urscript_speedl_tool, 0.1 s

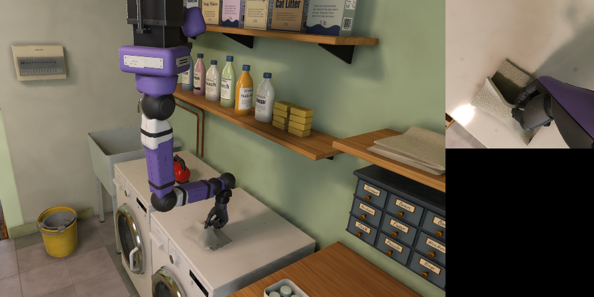R -25 889 1266, -59 61 -53, 46 79 40, 0, tips 20 44 120, 25 55 120, 6 37 87, -8 31 78, -18 32 71. Base. Camera 937, 2 37 93, 100 -5 0

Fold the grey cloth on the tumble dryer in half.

speedl(in_tool([0.000, 0.076, -0.074, 0.14, 0.03, -0.01]), a=5)
rq_move(255)
set_thumb([0.000, 0.000, 0.000])
set_index([0.000, 0.000, 0.000])
set_middle([0.000, 0.000, 0.000])
set_ring([0.000, 0.000, 0.000])
set_little([0.000, 0.000, 0.000])
set_base([0.000, 0.000, 0.00])
